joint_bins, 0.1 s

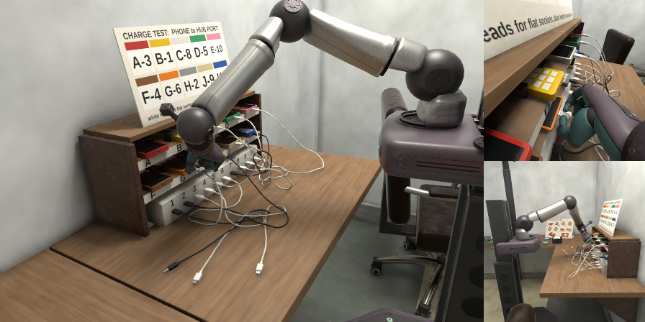R joints -7 68 47 78 93 -91 5, 604 178 107, 51 -9 -86, -16 -99 1, 1, tips 18 35 107, 18 57 108, 7 45 63, -10 43 56, -22 42 51. Torso joints 743. Base. Camera 111 922 479, 40 -84 -37, -91 -41 -5

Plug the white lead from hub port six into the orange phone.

128 128 128 128 128 128 128 1 127 120 133 126 136 134 128 128 128 128 128 128 128 128 128 128 128 128 128
